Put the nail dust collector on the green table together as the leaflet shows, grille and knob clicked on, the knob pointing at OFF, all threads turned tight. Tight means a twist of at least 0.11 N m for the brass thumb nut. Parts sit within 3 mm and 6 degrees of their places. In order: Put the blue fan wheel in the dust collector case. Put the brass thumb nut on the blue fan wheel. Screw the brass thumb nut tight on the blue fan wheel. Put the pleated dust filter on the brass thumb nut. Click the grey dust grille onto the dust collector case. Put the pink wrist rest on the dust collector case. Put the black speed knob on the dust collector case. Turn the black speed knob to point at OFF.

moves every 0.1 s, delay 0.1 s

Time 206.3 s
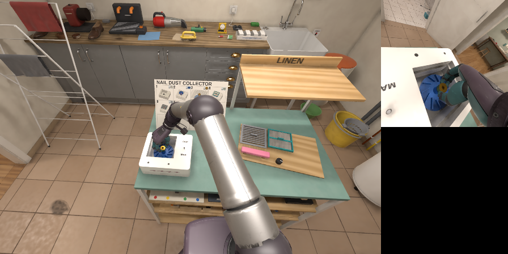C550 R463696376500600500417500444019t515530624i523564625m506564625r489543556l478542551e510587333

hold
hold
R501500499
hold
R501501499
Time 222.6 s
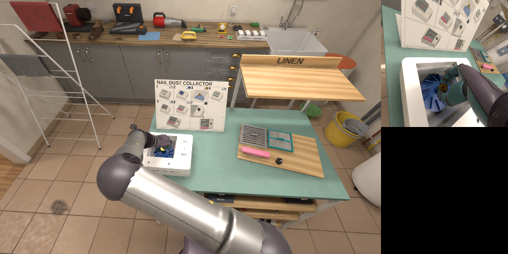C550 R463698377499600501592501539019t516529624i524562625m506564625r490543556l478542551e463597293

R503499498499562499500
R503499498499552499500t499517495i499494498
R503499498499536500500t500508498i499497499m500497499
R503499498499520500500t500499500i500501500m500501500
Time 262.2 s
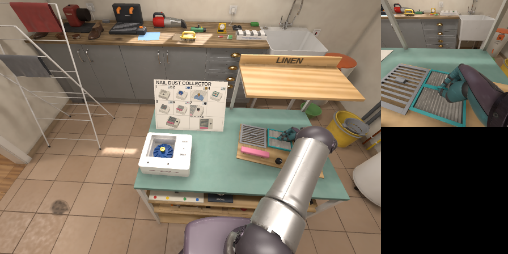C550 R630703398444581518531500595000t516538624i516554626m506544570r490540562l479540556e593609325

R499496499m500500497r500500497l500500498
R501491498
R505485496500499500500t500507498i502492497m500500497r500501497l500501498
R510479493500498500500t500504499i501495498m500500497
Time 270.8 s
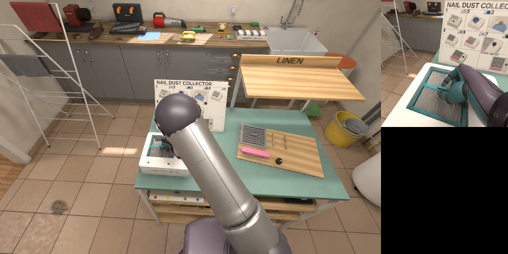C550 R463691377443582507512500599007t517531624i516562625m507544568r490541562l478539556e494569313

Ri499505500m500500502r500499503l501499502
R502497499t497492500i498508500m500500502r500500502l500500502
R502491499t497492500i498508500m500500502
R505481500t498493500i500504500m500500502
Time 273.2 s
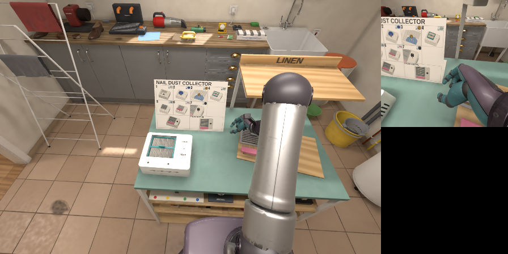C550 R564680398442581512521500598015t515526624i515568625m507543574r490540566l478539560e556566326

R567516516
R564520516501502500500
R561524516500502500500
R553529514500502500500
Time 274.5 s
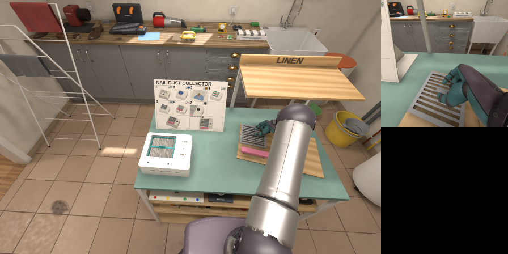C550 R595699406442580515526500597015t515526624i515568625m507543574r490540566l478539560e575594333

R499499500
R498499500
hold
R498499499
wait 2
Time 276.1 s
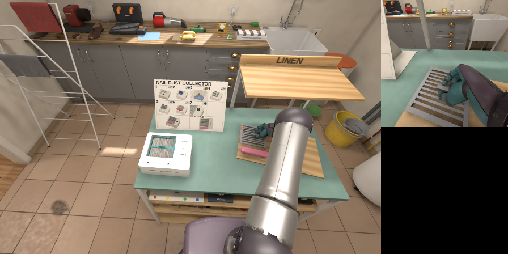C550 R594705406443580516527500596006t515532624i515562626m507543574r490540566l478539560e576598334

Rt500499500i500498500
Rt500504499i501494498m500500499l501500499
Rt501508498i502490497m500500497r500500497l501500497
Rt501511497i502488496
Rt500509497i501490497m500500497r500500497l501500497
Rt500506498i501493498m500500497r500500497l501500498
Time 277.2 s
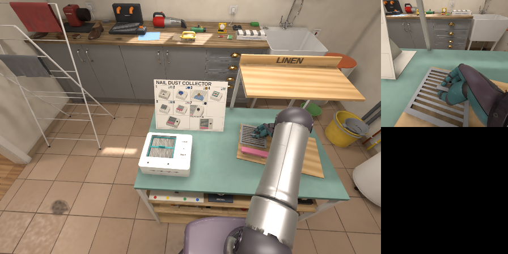C550 R594704406443580516527500596006t515531624i516561625m507544567r490541560l479540554e576597333

R493474493500499500500
R488466488
R481459483500498500500
R473454479i501494498
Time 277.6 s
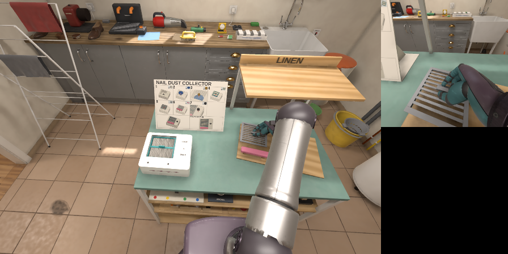C550 R591694403443580516526500596007t515531624i515561625m507544566r490541560l479540554e572586331

R464452476500498500500t500507498i501493498r499501499
R457454475500497500500t500508498i501492498m500501499r499501498l500501499
R450459475t501510497i502491497m500501498l500501498
R445465475500497500500t501511497i501490497m500501498r500501498
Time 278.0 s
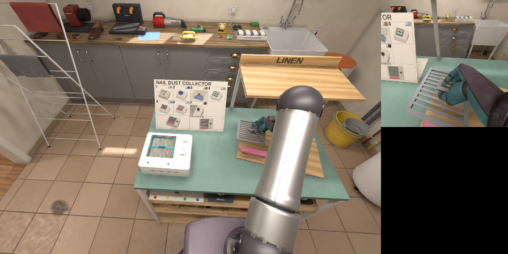C550 R580680396443581515525500597007t515531624i516560625m507544566r490542559l479541553e563568325

R440471476500497501500i502489496m500500498r500501498
R437477478500497501500l500500499
R435483479499497501500
R433487481499497500500t501512496
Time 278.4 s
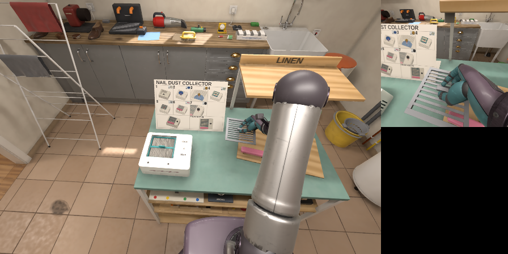C550 R557670388442580513522500598007t514531624i516560625m507545563r490543557l478541551e553556318

R432491483500497500500
R432494484500497500500e468485487
R432496485500497500500
R432498487500497500500
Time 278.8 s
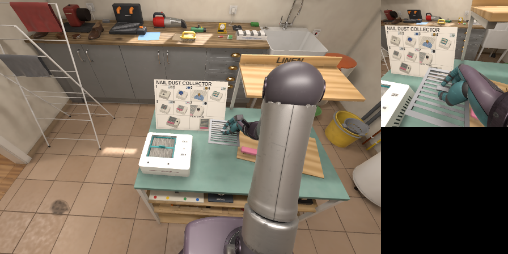C550 R534667383442580511518500598007t514531624i516560625m507545563r490543557l478541551e543550313

R431499488500497500500
R431500489500497500500
R431501490e464499495
R431502492500497500500e462501495
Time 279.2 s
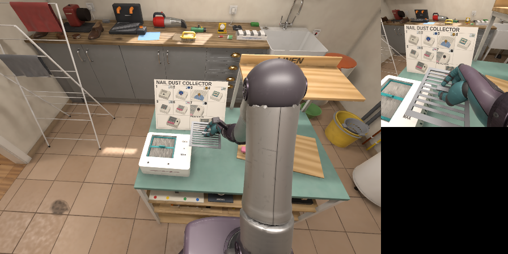C550 R513667379441581509516500599007t514531624i516560625m507545563r490543557l478541551e532548310

R430503493e460504496
R431504494500497501500e461506495
R432506495e459509497
R433511496500497500500e458513498
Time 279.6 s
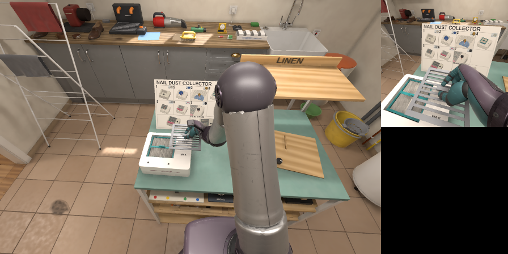C550 R486669377441580507512500599007t514531624i516560625m507545563r490543557l478541551e518550309

R439516497
R448523498500498500500
R461526499500498500500t502508498i501492498r500501499
R475527499t502505499i500495499r500500501
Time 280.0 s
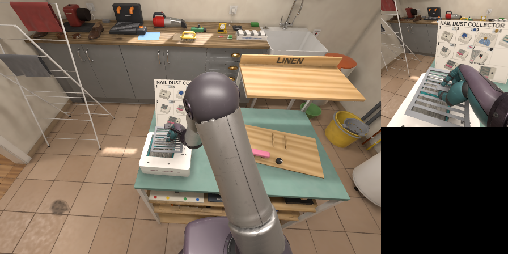C550 R469675377441581506510500600007t514531624i516560625m507545563r490543556l478541551e506557310

R486523499t501506499m500500502l501500501
R494517499t501505499r500499502l501500502
R498509500m500500502
R500504499m500500502r500499501l500499501
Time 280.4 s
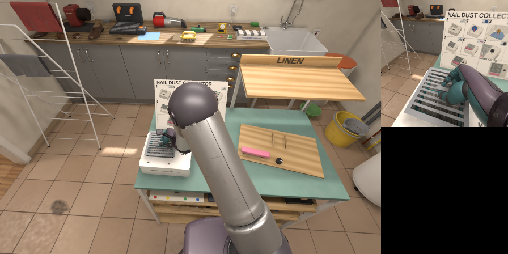C550 R463683377441581505509500600007t515531624i516561626m507545565r490542558l479541553e501562313

hold
hold
Rt501507498i501493498
Rt501508498i501492497m500500499r500501499l500501499
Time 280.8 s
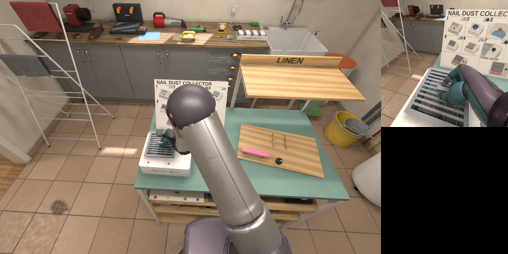C550 R463684377441581505509500600007t515531624i516561626m507545567r490541559l478540553e500563313

Rt501509498i501491497m500500498r500501498
Rt501510497i501489496m500500497l500501499
R502498499t502512496i502489496r500501498l500501499
R503498499
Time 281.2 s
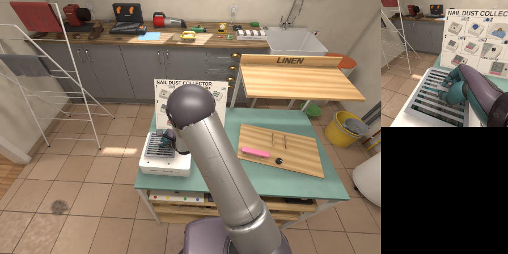C550 R463683377441581505509500600007t515531624i516560625m507545564r490543556l478542552e500563313

hold
Rt501512497
hold
hold
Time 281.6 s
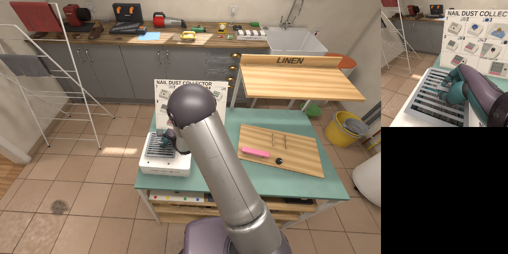C550 R464683377441581505509500600007t515531624i516560625m507545563r490543556l478542551e501563313

R501499499497501497500
R501500499494502493500
R500501499494502493500
R500502499
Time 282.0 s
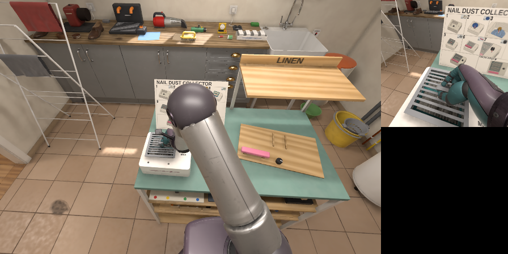C550 R464684377446584502510505599007t515531624i516560625m507545563r490543556l478542551e501561311

R499503501
R499502502
R498501503
R499500502501500501500
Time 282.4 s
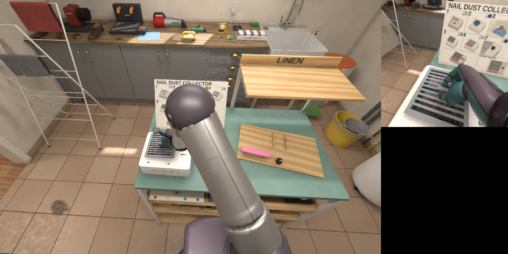C550 R463685378447585501511506599007t515531624i516560625m507545563r490543556l478542551e500562312

R500501500502500502500
R501502499503500503500
R501502498504500503500
R502502498
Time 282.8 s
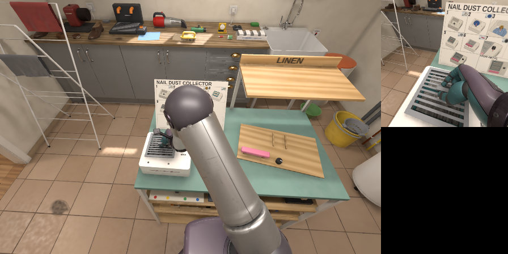C550 R463686378445583504511503599007t515530625i516560625m507545563r490543556l478542551e499564312

R502501497
R502501497501500501500
hold
hold
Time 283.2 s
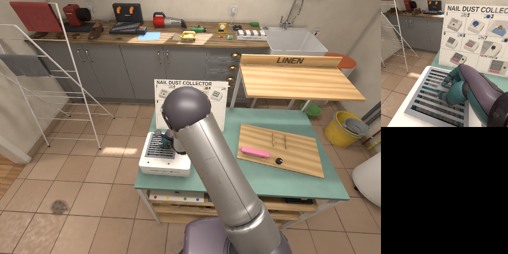C550 R463686377444583505511502599007t515530625i516560625m507545563r490543556l478542551e498564313

hold
R501501499
R500502499
R500505499e493506501
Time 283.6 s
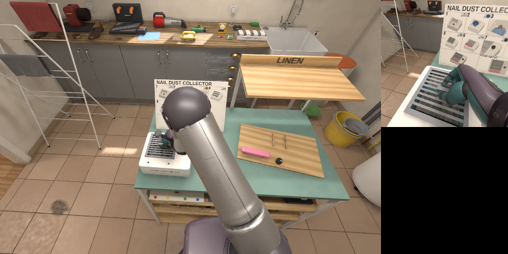C550 R463687377444582505511502599007t515531625i516560625m507545563r490543556l478542551e498565313

R499508499
R498511499
R497513499
R497514499
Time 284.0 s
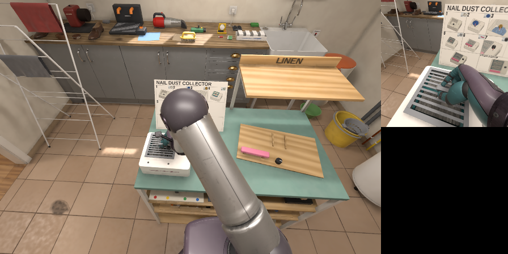C550 R463688378443582505511501599007t516530625i517559625m507545563r490543556l478542551e496566314

R496515498
hold
R496514498
R497512498
R497509498
R499504498
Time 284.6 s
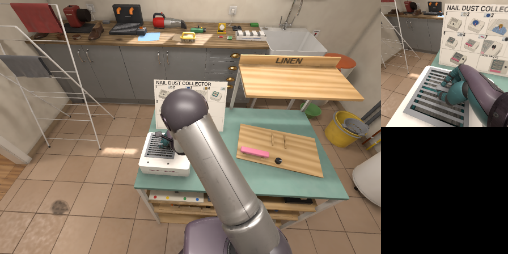C550 R463688378443582505511501599007t516530625i517559625m507545563r490543556l478542551e496566314

R500499498
R501496498
R501495498
R502495498
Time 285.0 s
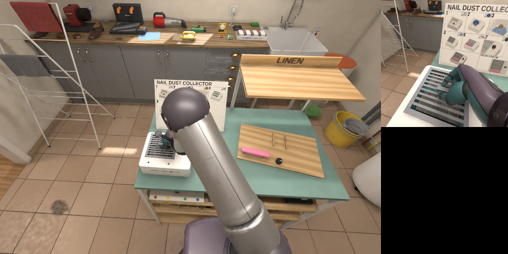C550 R464687377444583504511502599007t515531624i516560625m507545563r490543556l478542551e498565313

hold
R502495499
hold
hold
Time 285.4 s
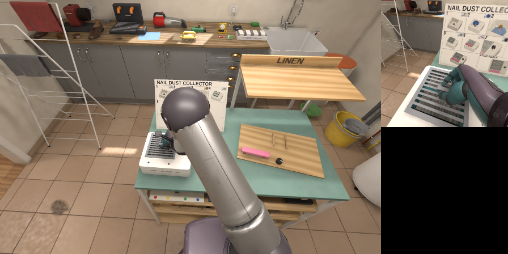C550 R464686377444583505511502599002t515534624i517557624m507544563r490543556l478542551e498564312

Ri501492498m500501499
Rt500504499i500496499
R502499499500499500500t500499500i500500499m500500501
Rt500498500i500503500m500499501
Rt500496500i500504500
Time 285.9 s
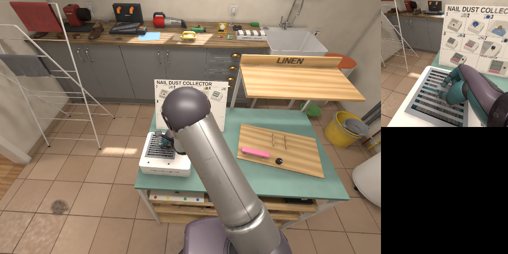C550 R464686377444583504510502599005t515531624i516558624m507545564r490543556l478542551e498564313

Ri500504501
R500500499t500497500i500503500m500500501r500499501l500500501
Ri499504501m500500502r500498503l501498503
Ri499504501m499499507r500497504l501497505
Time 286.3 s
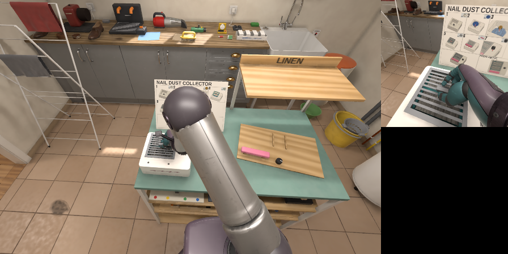C550 R464686377444583504510502599010t514528624i516562625m507544565r490542558l478541553e498564313

Rt500499500i499504501m499500505r500499506l500499504
Rm500500503l500500503
R501496499t501489500i500511500m500500502r500500504l500500503
R502490499i500511500m500500502
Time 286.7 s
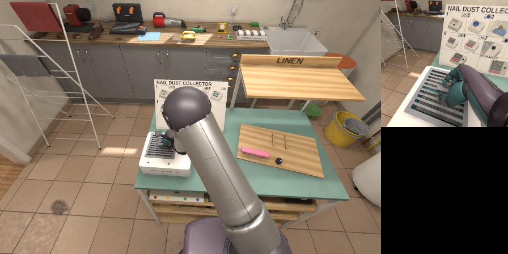C550 R464686377444583504510502599021t515522624i515572626m506544570r490540564l478540558e499564313

R506480499m500500502r500500502l501500501
R514470498500501500500t500496500m500500503l501500501
R528465498m500500503r500500501
R543466497500502499500e534471488
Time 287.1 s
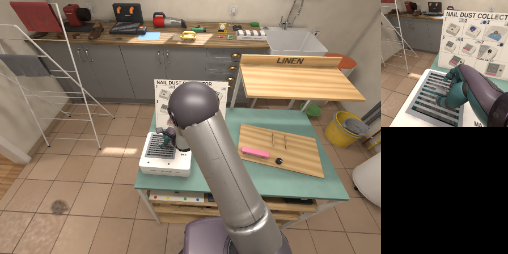C550 R469676377444583505511502599029t515516624i515577626m506544574r490540566l479539559e505557310

R556473497e538475492
R564483496500502499500e539482497
R568492496500502499500
R569498496500502499500
